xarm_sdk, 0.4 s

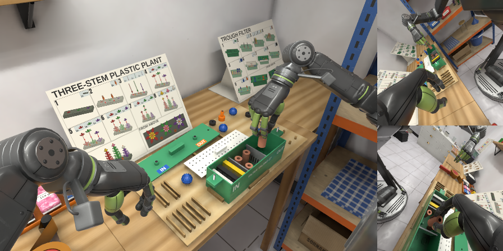R 390 -246 166, -1 -1 -100, 7 100 -1, 13, tips 15 30 124, 24 56 125, 6 61 125, -10 42 56, -22 42 51. L 389 183 201, -1 0 -100, -1 100 0, 20, tips 15 -30 124, 24 -64 126, 6 -65 126, -10 -40 66, -21 -39 60. Base. Camera 110 300 614, 59 -54 -60, -67 -74 0
right.set_servo_cartesian([390.3, -245.8, 165.8, -179.7, -0.5, 176.0])
right.set_gripper_position(118)
right.move_thumb(15.2, 30.4, 124.4)
right.move_index(24.3, 56.3, 125.4)
right.move_middle(6.4, 61.3, 125.1)
right.move_ring(-10.4, 42.1, 56.1)
right.move_little(-21.9, 41.6, 50.7)
left.set_servo_cartesian([388.9, 183.3, 201.3, -179.9, -0.4, -179.6])
left.set_gripper_position(174)
left.move_thumb(14.6, -29.6, 124.3)
left.move_index(23.6, -63.9, 125.5)
left.move_middle(6.2, -64.6, 125.8)
left.move_ring(-9.7, -40.3, 66.0)
left.move_little(-21.0, -38.6, 59.5)
base.move(0.0, 0.0, 0.0)

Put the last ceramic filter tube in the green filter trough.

right.set_servo_cartesian([387.0, -235.5, 129.2, -179.6, -0.6, 180.4])
right.set_gripper_position(1)
right.move_thumb(16.2, 39.4, 122.4)
right.move_index(22.9, 50.9, 123.7)
right.move_middle(6.4, 57.2, 124.1)
right.move_ring(-10.5, 42.7, 56.1)
right.move_little(-21.4, 41.4, 50.9)
left.set_servo_cartesian([388.2, 183.1, 201.5, -179.9, -0.4, -179.6])
left.set_gripper_position(173)
left.move_thumb(14.7, -29.5, 124.3)
left.move_index(23.6, -63.1, 125.6)
left.move_middle(6.1, -64.7, 125.7)
left.move_ring(-9.8, -40.4, 65.9)
left.move_little(-20.7, -38.6, 59.5)
base.move(-0.2, -0.2, 0.0)
